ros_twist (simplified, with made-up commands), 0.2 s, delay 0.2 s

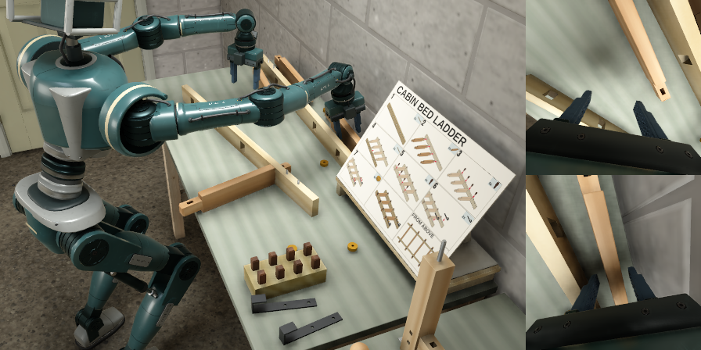R 649 -427 52, 20 -11 -97, 85 -47 23, 52. L 574 -48 113, -4 -1 -100, 22 -98 0, 75. Base. Camera -562 -1228 964, 57 55 -60, 69 -72 0

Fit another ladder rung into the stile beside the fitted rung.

right_twist: {linear: {x: -0.004, y: -0.002, z: -0.006}, angular: {x: 0.00, y: 0.00, z: 0.00}}
right_gripper: {position: 0.052}
left_twist: {linear: {x: 0.000, y: 0.000, z: 0.000}, angular: {x: 0.00, y: 0.00, z: 0.00}}
left_gripper: {position: 0.075}
cmd_vel: {linear: {x: 0.000, y: 0.000}, angular: {z: 0.00}}
